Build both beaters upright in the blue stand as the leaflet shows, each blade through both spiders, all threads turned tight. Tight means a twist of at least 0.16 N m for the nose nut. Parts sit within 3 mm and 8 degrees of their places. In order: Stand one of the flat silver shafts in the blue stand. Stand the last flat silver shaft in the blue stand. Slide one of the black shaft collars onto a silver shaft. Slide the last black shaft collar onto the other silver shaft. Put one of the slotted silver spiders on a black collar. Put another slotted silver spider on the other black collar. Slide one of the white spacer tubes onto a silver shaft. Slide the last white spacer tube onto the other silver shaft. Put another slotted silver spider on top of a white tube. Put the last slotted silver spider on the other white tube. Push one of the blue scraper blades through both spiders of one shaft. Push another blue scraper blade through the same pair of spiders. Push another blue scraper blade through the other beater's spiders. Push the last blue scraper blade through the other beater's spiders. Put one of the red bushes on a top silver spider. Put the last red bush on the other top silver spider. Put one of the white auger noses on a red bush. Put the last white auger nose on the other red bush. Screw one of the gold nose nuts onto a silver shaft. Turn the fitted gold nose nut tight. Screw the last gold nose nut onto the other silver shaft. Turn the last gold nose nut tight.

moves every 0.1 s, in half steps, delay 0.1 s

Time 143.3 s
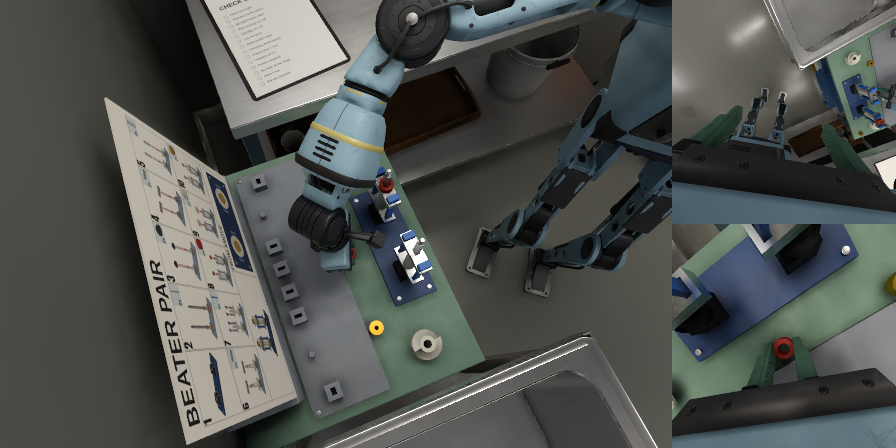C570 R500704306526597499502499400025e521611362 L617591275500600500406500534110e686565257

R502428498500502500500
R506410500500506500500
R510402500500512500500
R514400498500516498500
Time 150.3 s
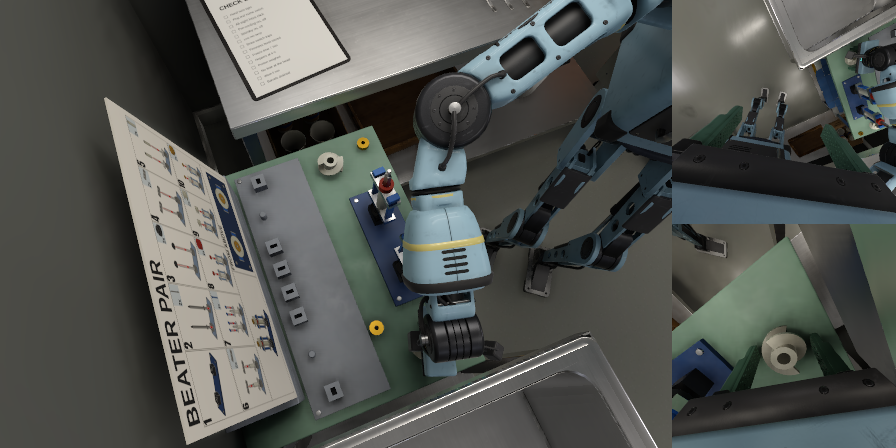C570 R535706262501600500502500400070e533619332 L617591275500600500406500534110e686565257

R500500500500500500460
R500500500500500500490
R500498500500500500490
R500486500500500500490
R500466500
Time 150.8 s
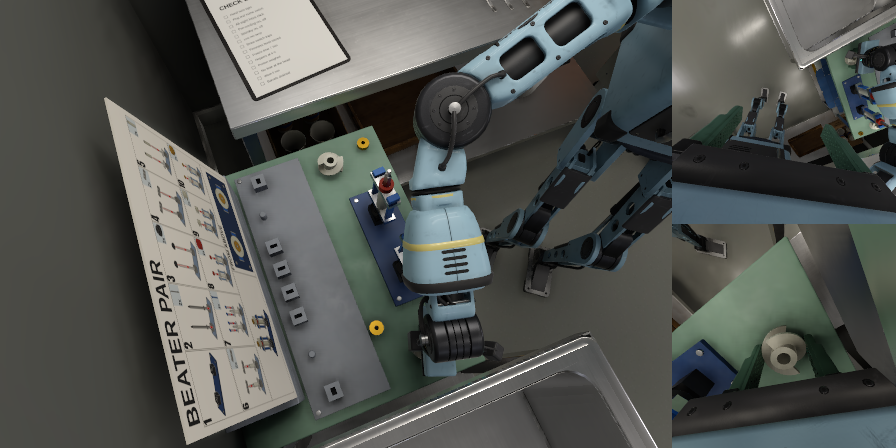C570 R535706262501600500501500400055e533619332 L617591275500600500406500534110e686565257

R500438502500504500500
R500414506500508500500
R498400512500514500500e472450524
R498398518500520500500e472448528
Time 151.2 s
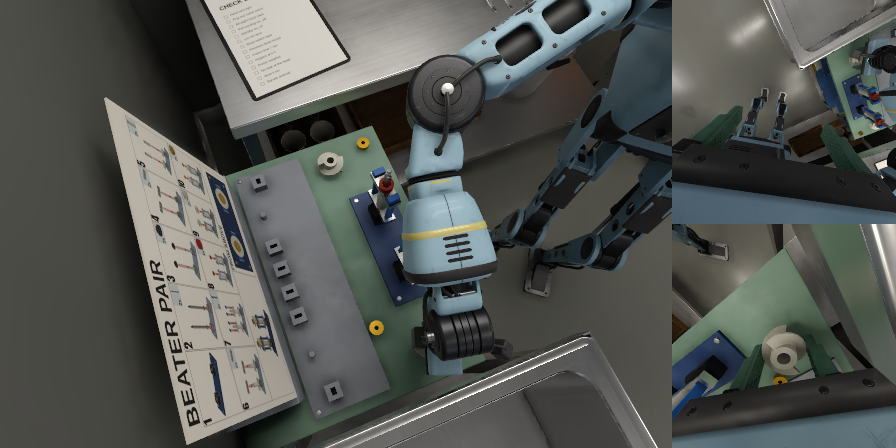C570 R535693262500600499498499400055e529614336 L617591275500600500406500534110e686565257

R498398522502526500500
R498400528502530498500
R499400534500532498500
R497402540500534500500
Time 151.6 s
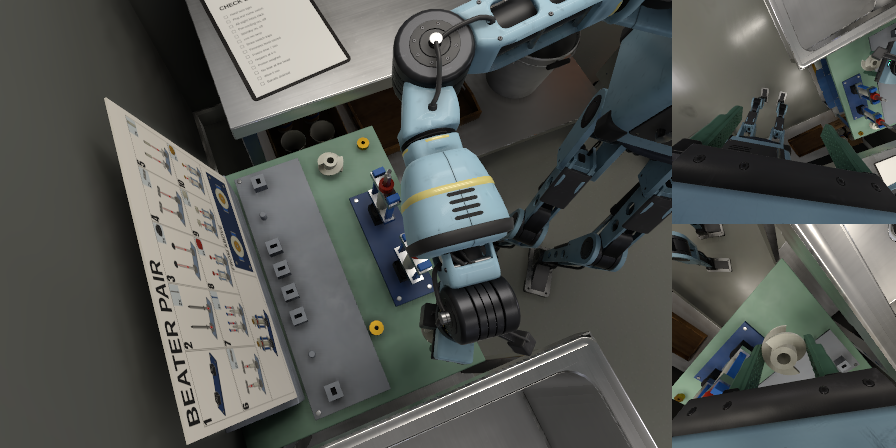C570 R535671267500600499480499402055e524604343 L617591275500600500406500534110e686565257

R493412548502534500500
R489424554502536500500
R485444562502536500500
R479464570500536500500
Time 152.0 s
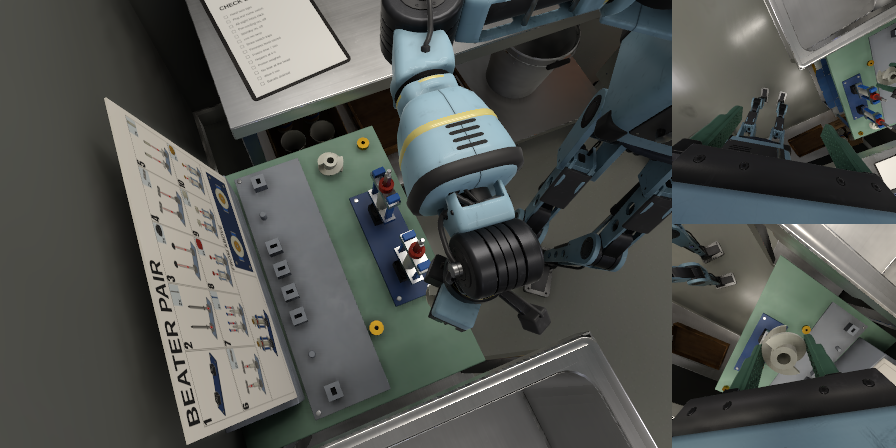C570 R534652278500600499456499410055e520597354 L617591275500600500406500534110e686565257

R477490574500536498500
R475506574502532498500
R481514558502524500500
R487512536500516500500
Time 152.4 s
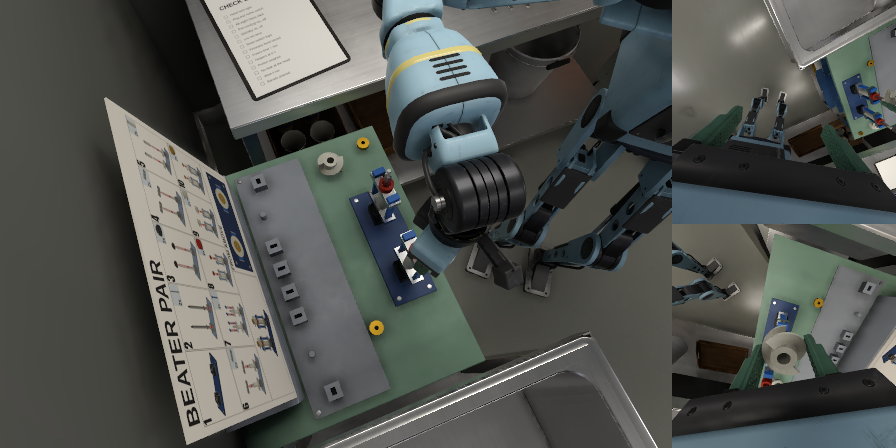C570 R529648294500600499434500425055e518595370 L617591275500600500406500534110e686565257

R494508516
R498502504
hold
hold
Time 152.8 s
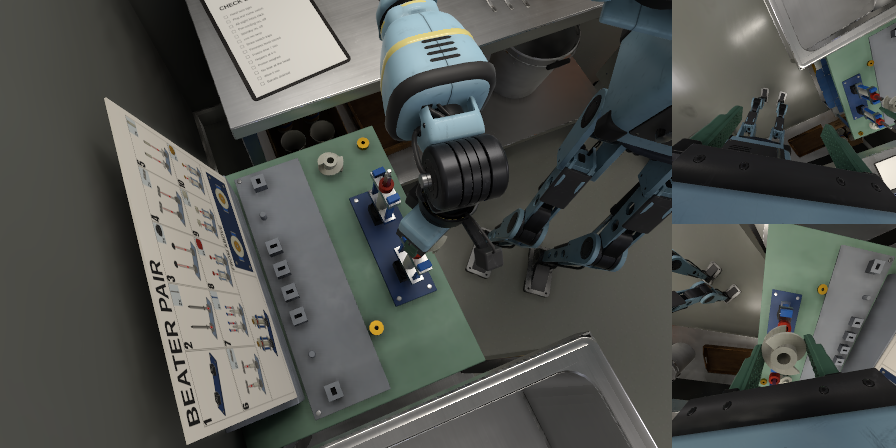C570 R528650298500600499429500430055e518595375 L617591275500600500406500534110e686565257

R500510500500502500500
R500520500
R500528500
R500532500
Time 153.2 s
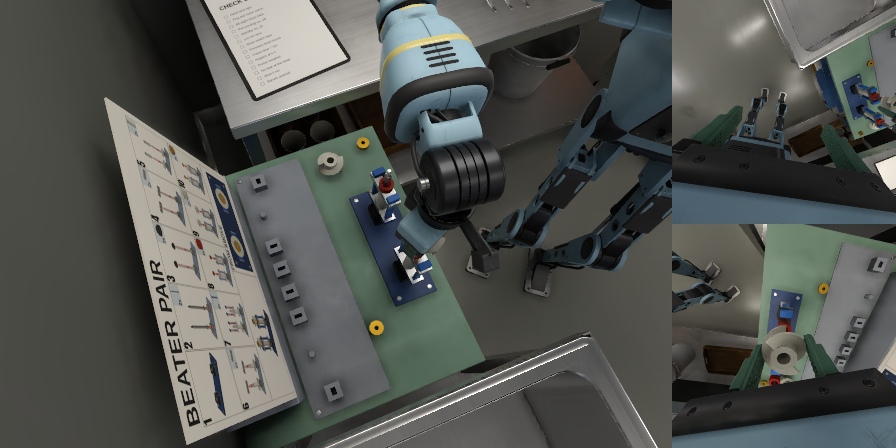C570 R528653298500600499428500431055e518595375 L617591275500600500406500534110e686565257

R500542500e500502496
R500550500
R498542500
R500530502
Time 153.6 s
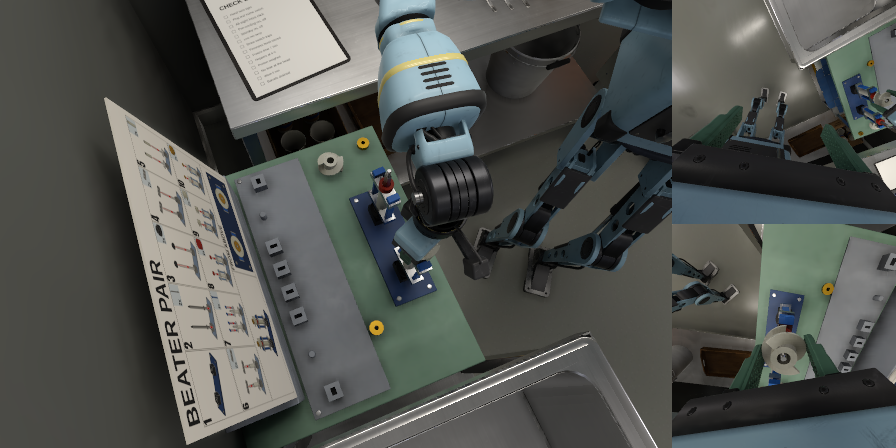C570 R528662298500600499428500431055e518596374 L617591275500600500406500534110e686565257

R500514500
hold
hold
hold
R500502500500500500510
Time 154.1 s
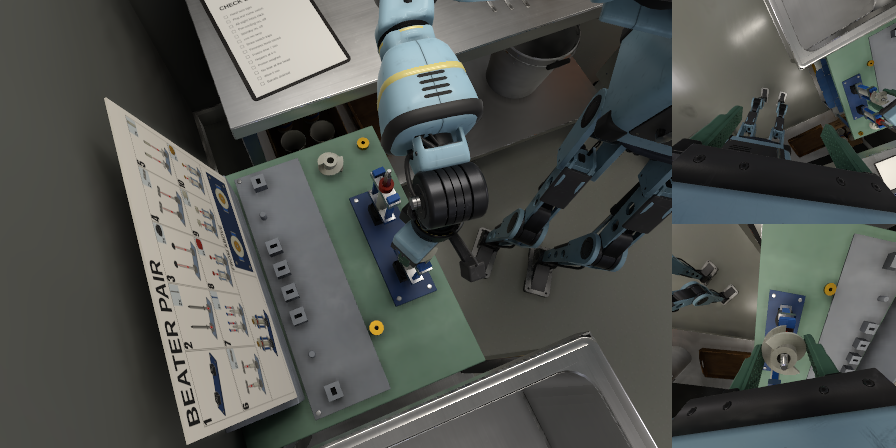C570 R528665298500600499428500431055e518597374 L617591275500600500406500534110e686565257

hold
hold
hold
R500490500
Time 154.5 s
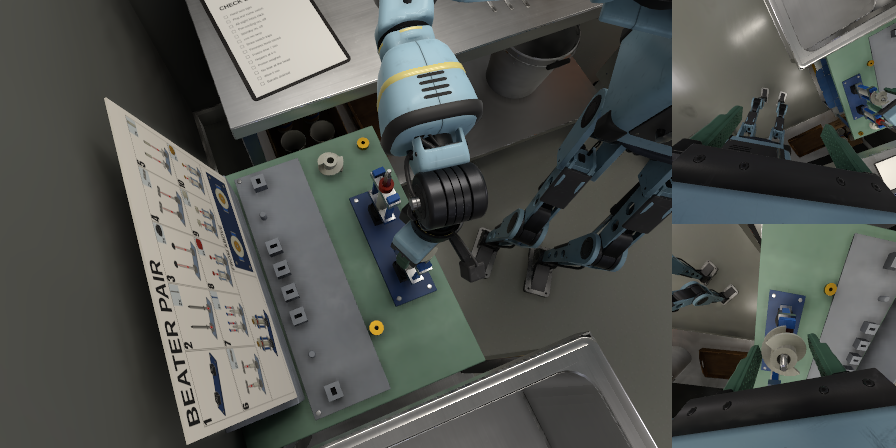C570 R528665298500600499428500431065e518597374 L617591275500600500406500534110e686565257

R500474500
R498450502500502500500
R496430506500504498500
R488420514498510498505
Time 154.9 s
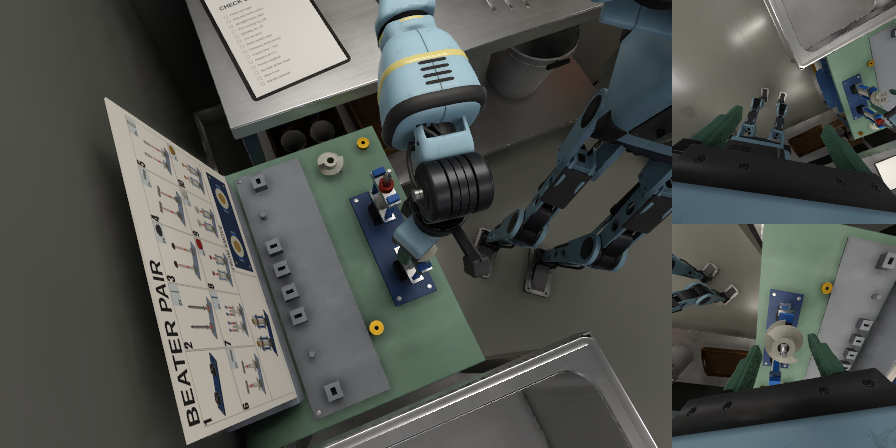C570 R527657299500600499427500431065e518596375 L617591275500600500406500534110e686565257

R478422528496520496500
R469436539494530494500
R463450545492534494500
R463466549490536494500
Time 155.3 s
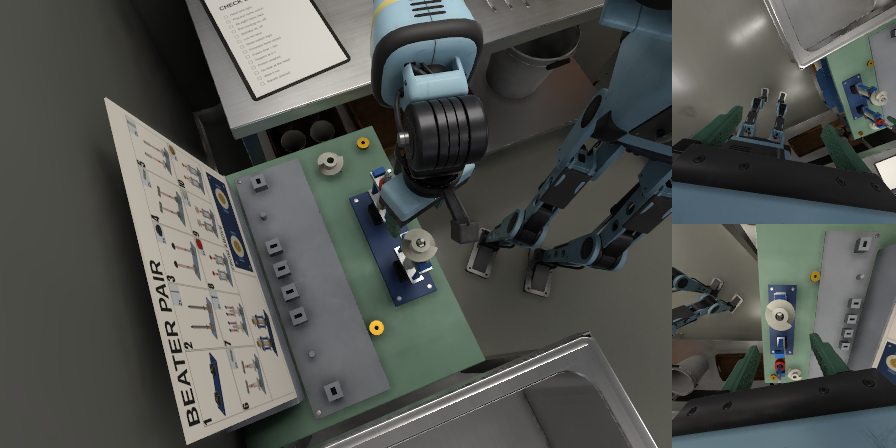C570 R522642306503600495417500445070e518592384 L617591275500600500406500534110e686565257

R463476549490538494500
R463486547490538494500
R463496545490536496500
R465506547490536498500
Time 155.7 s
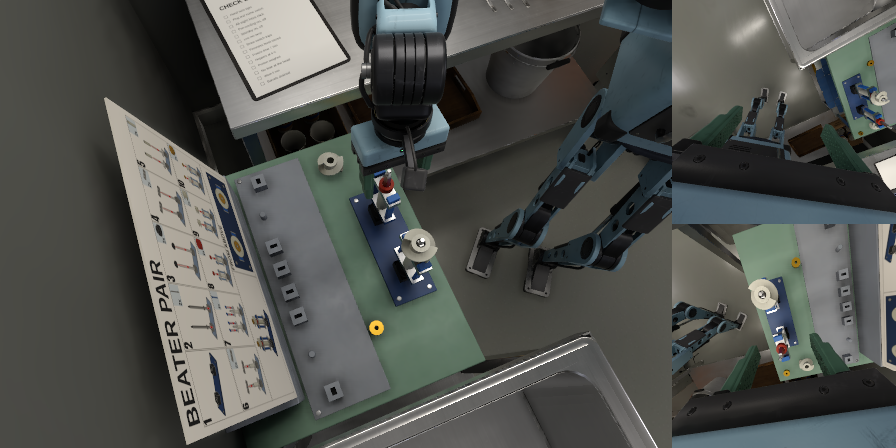C570 R514637316505599486405500470070e522590398 L617591275500600500406500534110e686565257

R465512547490536498500e525500560
R467520545488536498500
R469530541488538500500
R471540543490538500500
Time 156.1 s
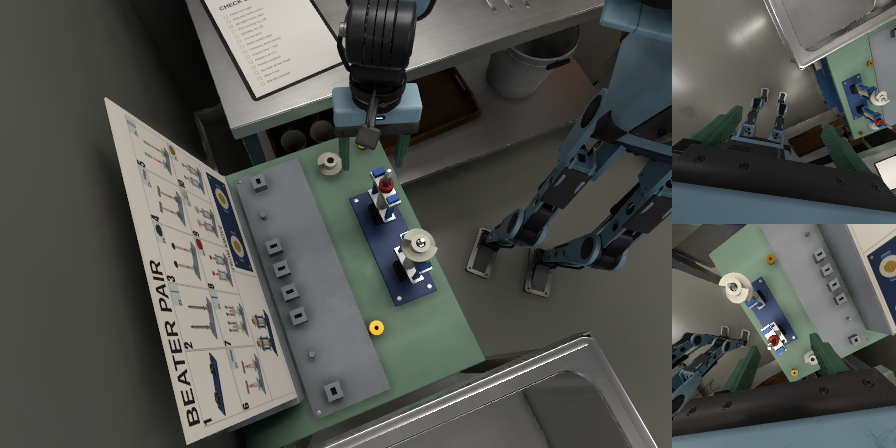C570 R507641326501597476400500498070e527589411 L617591275500600500406500534110e686565257

R471546543490536500500
R471556541488536502500
R473564540488538504500e527502536
R475568540490538504500e523504530
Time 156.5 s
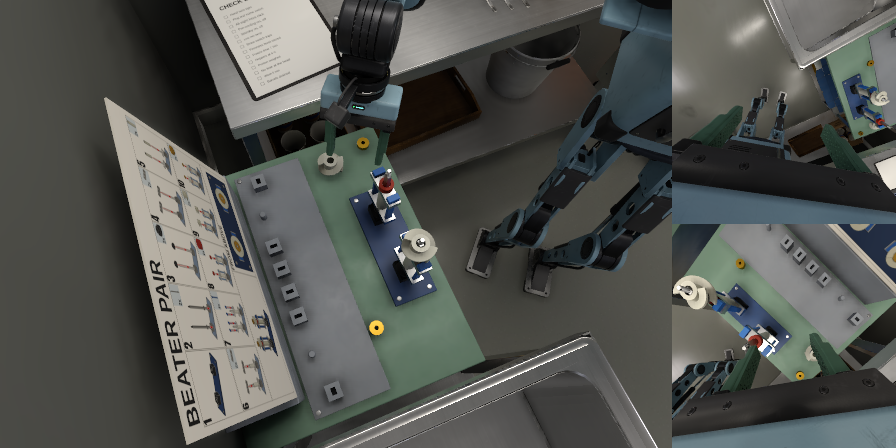C570 R500652335492595469403500526070e534588421 L617591275500600500406500534110e686565257

R477570538490536504500e518502524
R477572538490536504500e514502520
R479574540490536506500
R479572538490538506500
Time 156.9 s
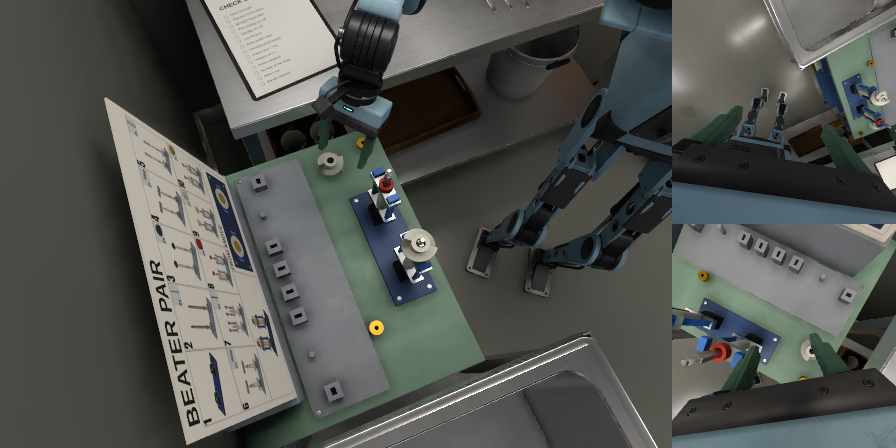C570 R495668343480592466414500552070e538589426 L617591275500600500406500534110e686565257

R479576540490538506500
R479576540492536508500e502526502
R481576542492536508500e506540506
R485566536494532508500e506544504
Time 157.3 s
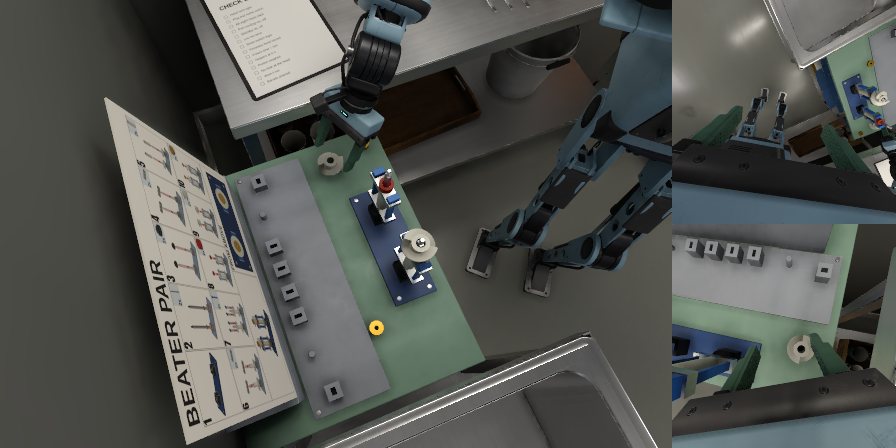C570 R491685352466589468432500573070e538592427 L617591275500600500406500534110e686565257

R488546526496522506500e506534504
R492526514498512504500
R498512506
hold
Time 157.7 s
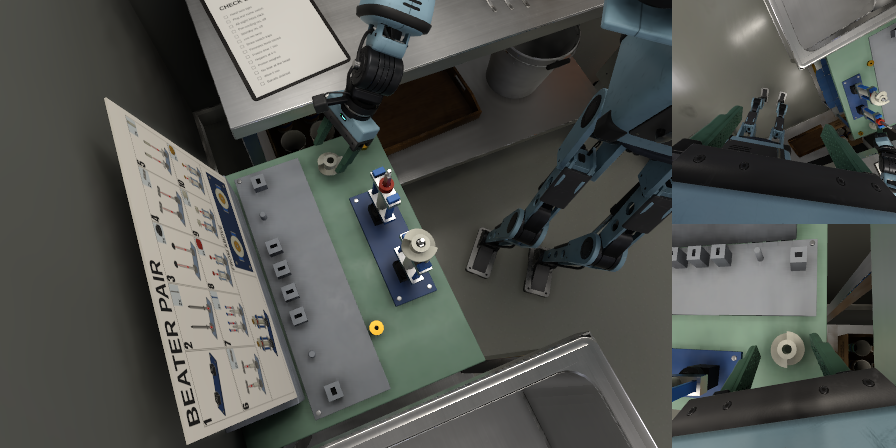C570 R489694357459586471443500582070e539599428 L617591275500600500406500534110e686565257

hold
hold
R500514502
R500530502500502498500
R500540500
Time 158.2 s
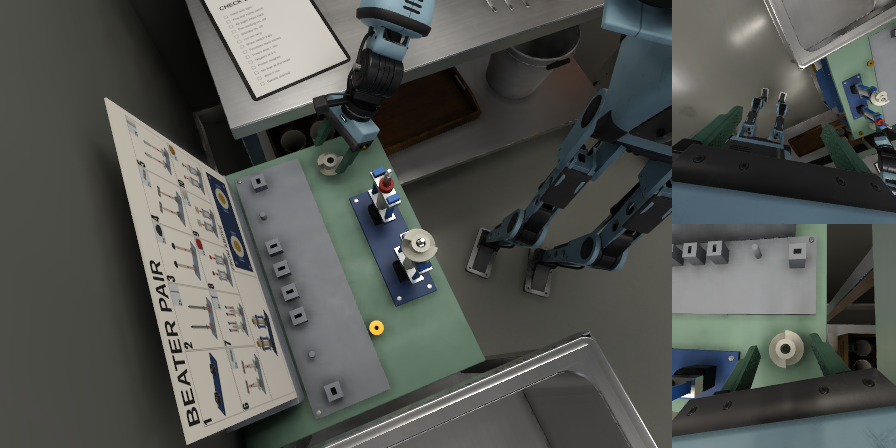C570 R489696357459586471443500582070e539600427 L617591275500600500406500534110e686565257

R498544500500500500500
R498536500e486508480
R500524500e480494474
R502512500e484490480
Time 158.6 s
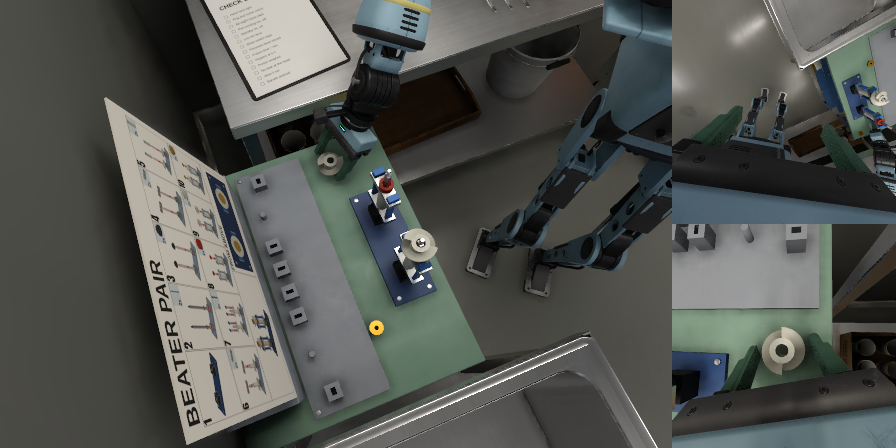C570 R488704357459586471443500582070e536603423 L617591275500600500406500534110e686565257

hold
hold
R500500500500500500460
R500500500500500500460
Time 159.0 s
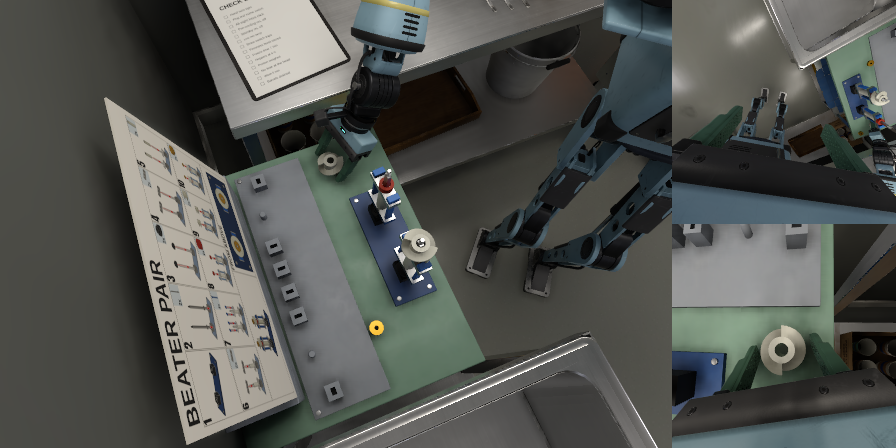C570 R489705357459586471443500582069e534602421 L617591275500600500406500534110e686565257

R500500500500500500460
R500500500500500500490
R500496500500500500490
R500484500500500500490
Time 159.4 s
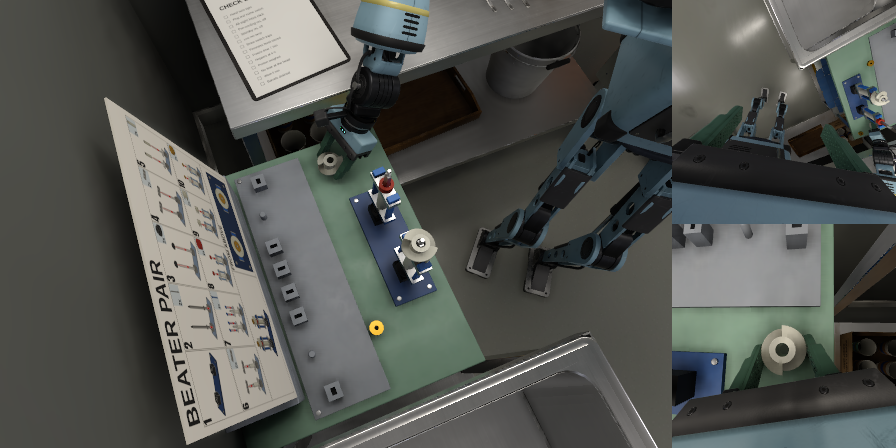C570 R488705357459586471443500582055e534602421 L617591275500600500406500534110e686565257

R500468500
R502440496500504500500
R506416488500506500500
R510404482500510500500
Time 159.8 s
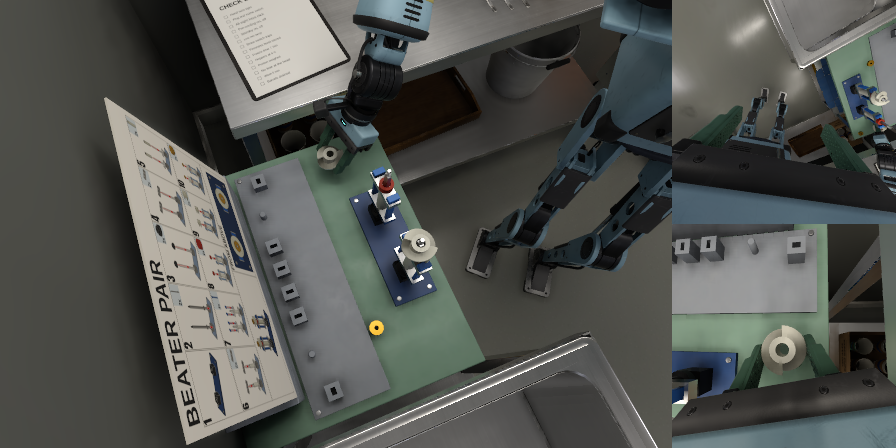C570 R489695357458586472445501584055e536598424 L617591275500600500406501534110e686565257

R514402476500516500500e522484528
R516402472500520500500e518494520
R515404470500520500500e508496508
R519404468500522500500e500498500
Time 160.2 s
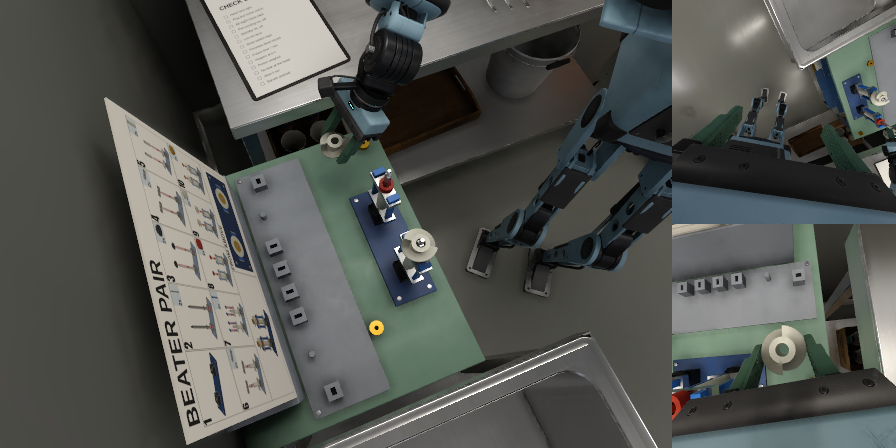C570 R492674352456587477455501589055e540593429 L617591275500600500406501534110e686565257

R521404466500526500500e492500494
R527410466500530500500e480502476
R533416461500532500500e469504465
R543436455500534502500e457504447
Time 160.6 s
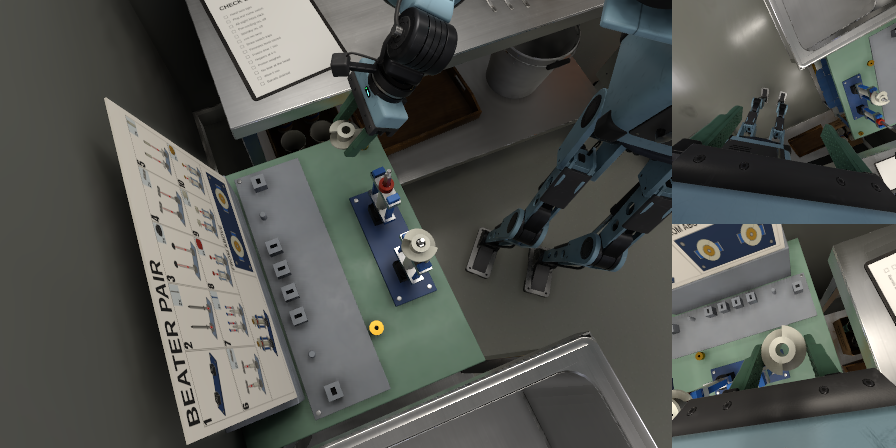C570 R498654345452587486474501597055e539593428 L617591275500600500406501534110e686565257

R551460451500536502500
R559488447500536500500
R559508449500532498500
R547514459502524500500
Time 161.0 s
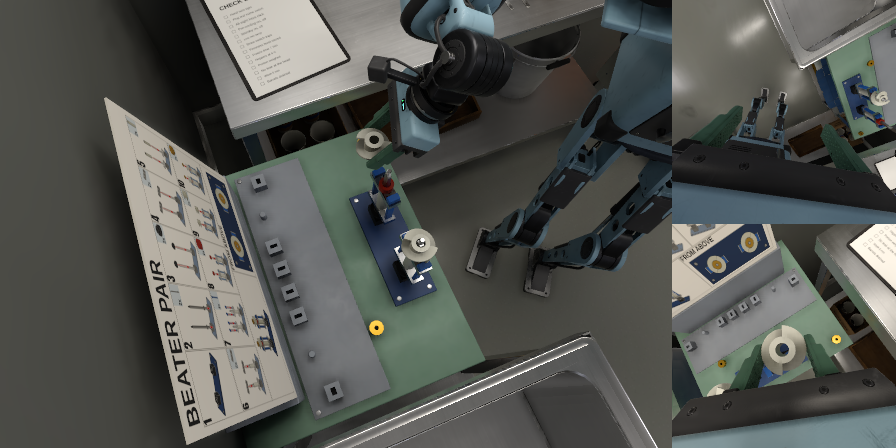C570 R509647334450587499500501600055e529593413 L617591275500600500406501534110e687565257

R532514475500516500500
R516508488
R504502498500502500500
hold
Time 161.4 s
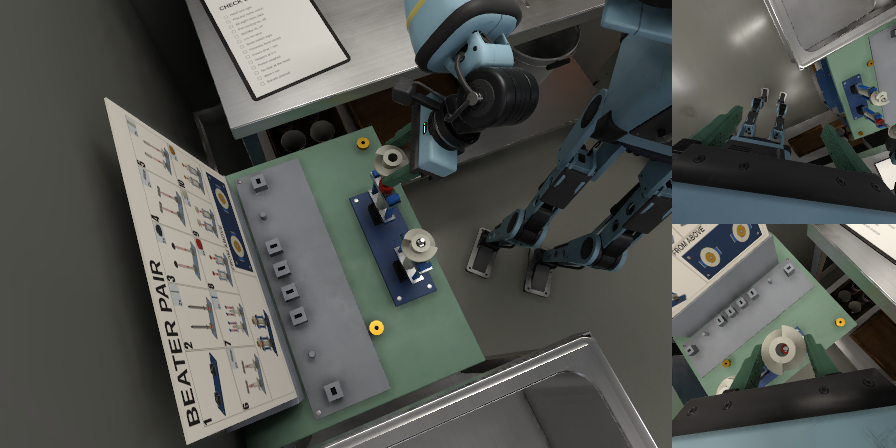C570 R515649329450587504510501600055e523592401 L617591275500600500406501534110e687565257

hold
R500512498500500498500
R498522498
R498528500
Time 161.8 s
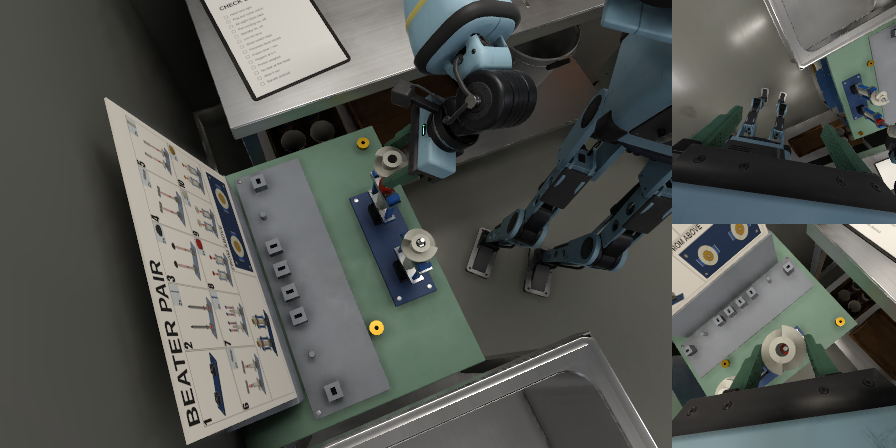C570 R515651329451587505510500599055e523592400 L617591275500600500406500534110e687565257

R500532500
R500542500
R500550500
R500542500
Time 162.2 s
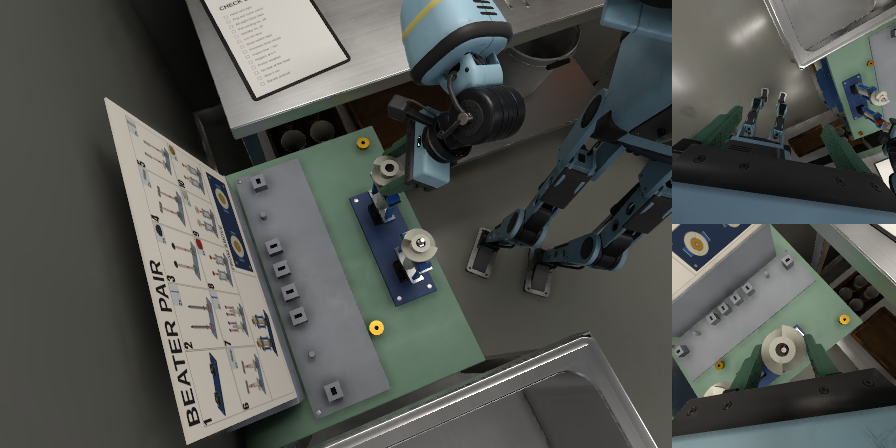C570 R514659329451587505510500599055e522593399 L617591275500600500406500534110e687565257

R500530500
R502516500
hold
hold
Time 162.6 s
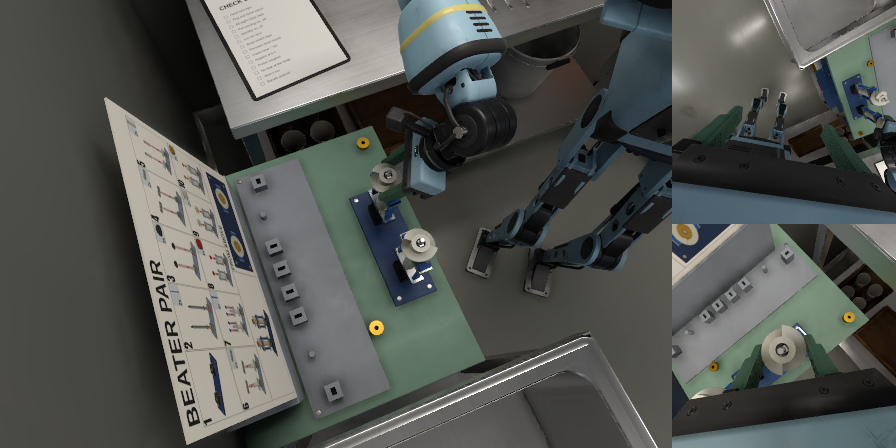C570 R515664329451587505510500599055e521593397 L617591275500600500406500534110e687565257

hold
R500502500500500500510
hold
hold
hold
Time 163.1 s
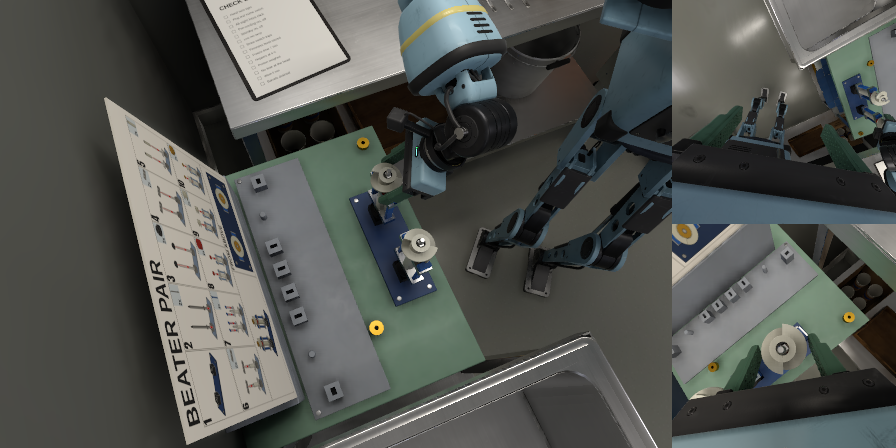C570 R515664329450587505510500599065e521594397 L617591275500600500406500534110e687565257

R504492500
R510480500
R522460496
R534438489500500498500
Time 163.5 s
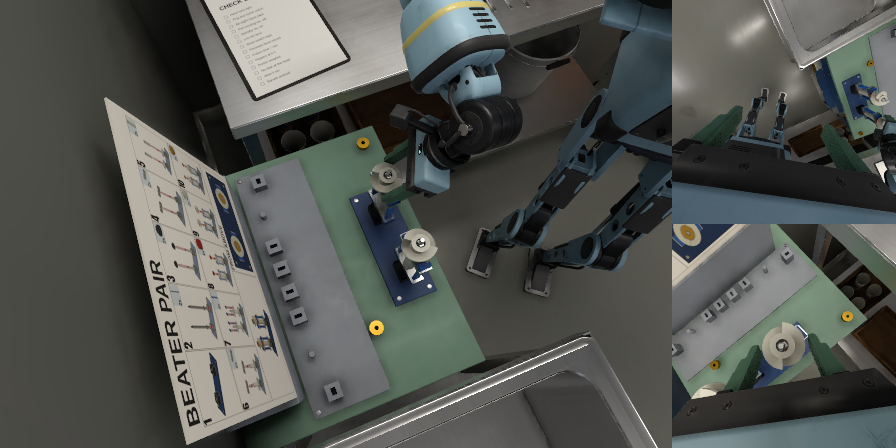C570 R516661329450587505510500599065e521593397 L617591275500600500406500534110e687565257

R534430475500498496477
R523434456500496496500
R509452434500494494500
R492474412500492490500
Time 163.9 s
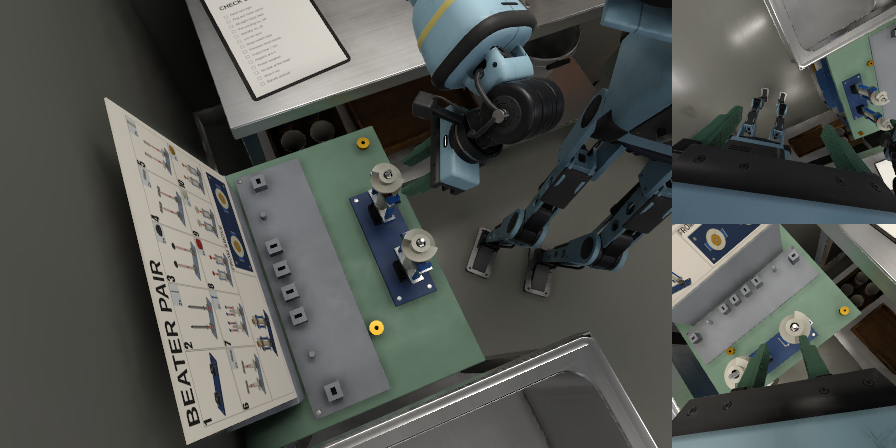C570 R522647322453588503508501600042e520592393 L617591276500600500406501534110e687565257

R480496402500488486500
R474516402500486486500e493494428
R470538410500486484500e497496434
R469556419500484484500
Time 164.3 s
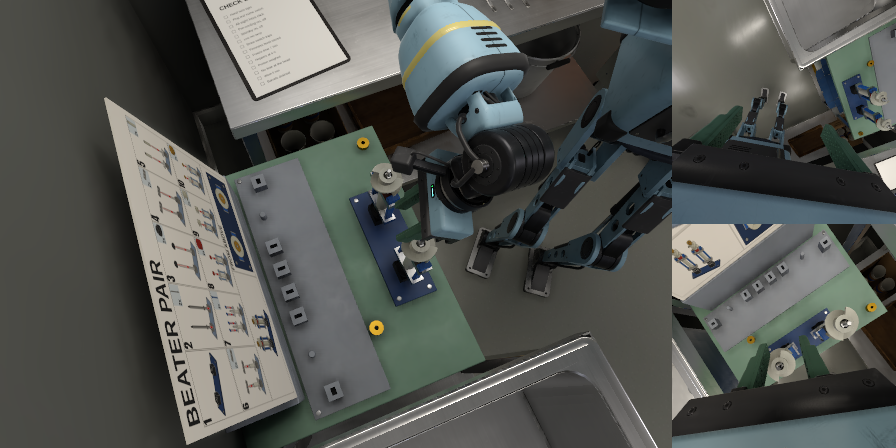C570 R518648301462592500499500600042e518591377 L617591275500600500406501534110e686565257

R473570428500482482500
R477584436502482482500
R483588442502484484500
R493592448502484484500
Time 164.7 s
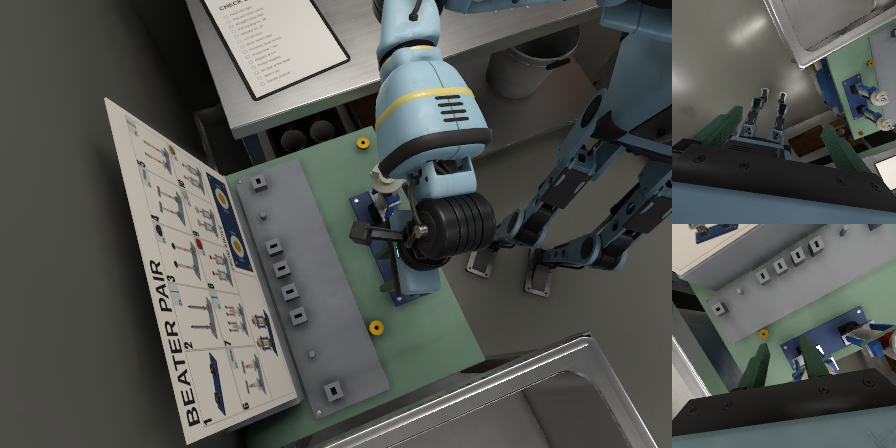C570 R512663286475597497487500599042e518594364 L617591275500600500406501534110e686565257

R501596452502484482500e513530440
R505598456504482482500e517534440
R505598462504482482500e523542440
R503596468504480482500e527548442
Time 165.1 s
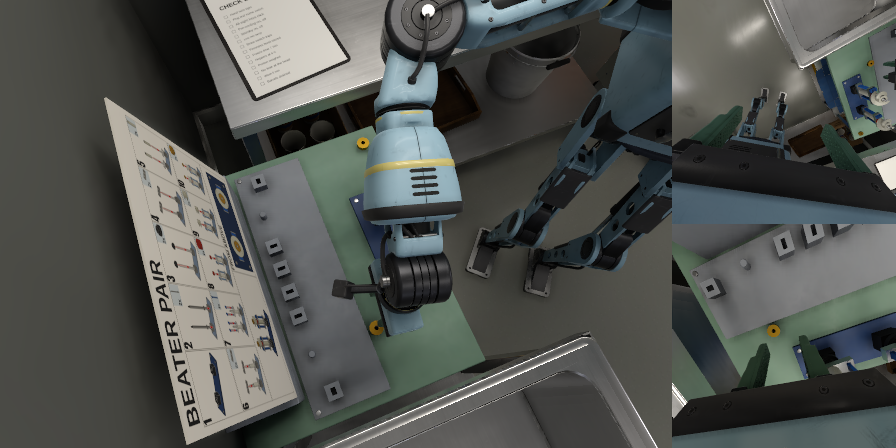C570 R512683275489599497475500597042e521601350 L617591275500600500406501534110e686565257

R502580476504484484500
R502562486504488488500
R498532492502492494500
hold
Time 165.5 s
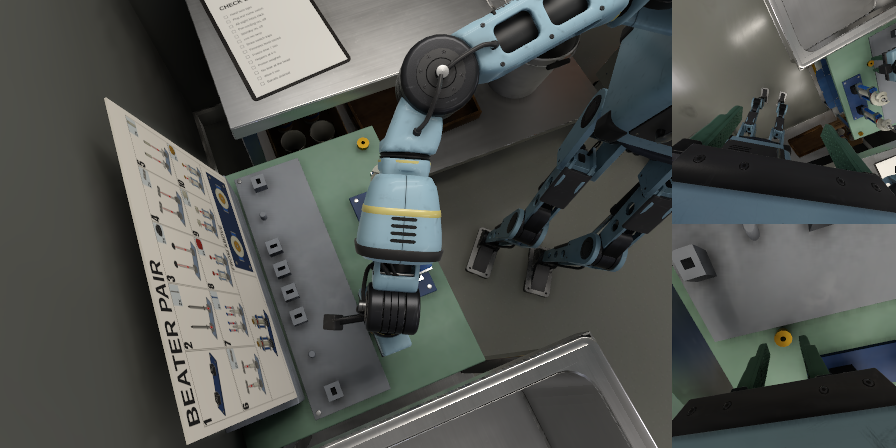C570 R512699270500600499465501594042e526610339 L617591275500600500406501534110e686565257

R500502502500500500500
hold
hold
R498518500
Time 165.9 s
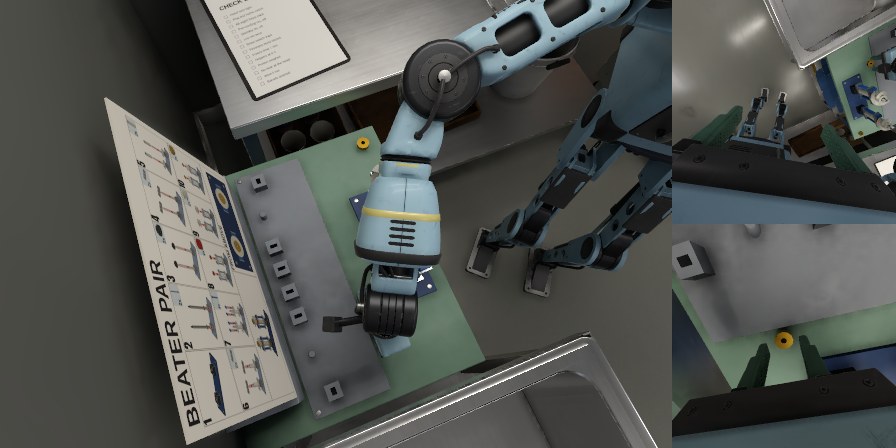C570 R512699270500600499464501593042e527611338 L617591275500600500406500534110e686565257

R500534500
R502532500
R500520500
R498510500
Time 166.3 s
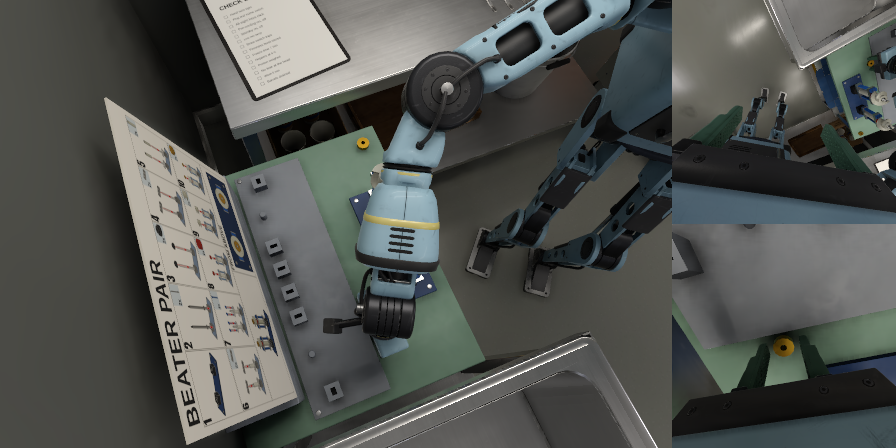C570 R512705270500600499464501593042e529614337 L617591275500600500406500534110e686565257

hold
hold
R502500500500500500460
R500500500500500500460
R500500500500500500460
